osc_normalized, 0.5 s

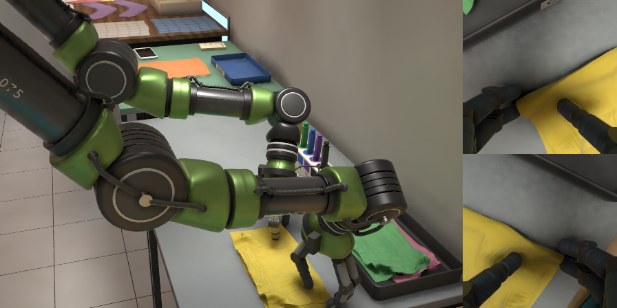R 613 -135 17, 0 0 -100, 50 -86 0, 38, tips 0 -27 145, 12 27 146, -12 28 147. L 608 62 17, 0 0 -100, -50 -87 0, 37, tips 0 27 145, 12 -28 147, -12 -27 146. Base. Camera 271 -760 634, 25 85 -46, 96 -28 0

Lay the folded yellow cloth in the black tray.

[0.000, 0.000, 0.000, 0.000, 0.000, 0.000, 0.56, 0.000, 0.053, -0.004, 0.000, -0.045, 0.001, 0.000, -0.042, 0.003, 0.000, 0.000, 0.000, 0.000, 0.000, 0.000, 0.57, 0.000, -0.053, -0.003, 0.000, 0.039, 0.004, 0.000, 0.038, 0.002, 0.000, 0.000, 0.000]
